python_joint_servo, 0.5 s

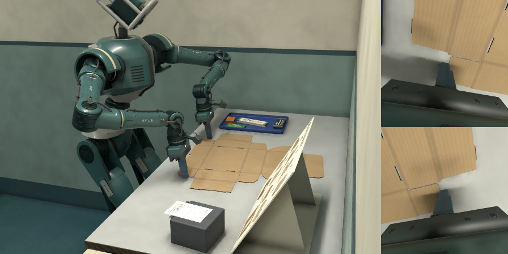R joints 65 58 -86 113 62 -73 47, 430 -244 14, 18 1 -98, 19 -98 2, 0. L joints 76 43 -104 126 57 -79 101, 347 146 14, 16 4 -99, 20 -98 -1, 0. Torso joints 380. Base. Camera 1123 -1504 699, -44 83 -33, 89 46 -3
right.servo_j([1.133, 1.011, -1.499, 1.976, 1.085, -1.278, 0.825])
right.gripper.move(0.000)
left.servo_j([1.323, 0.757, -1.821, 2.207, 1.002, -1.385, 1.756])
left.gripper.move(0.000)
torso.move(0.380)
base.move(0.000, 0.000, 0.000)

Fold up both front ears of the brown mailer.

right.servo_j([1.097, 1.005, -1.493, 2.083, 1.032, -1.324, 1.067])
left.servo_j([1.356, 0.843, -1.828, 2.147, 1.031, -1.287, 1.489])
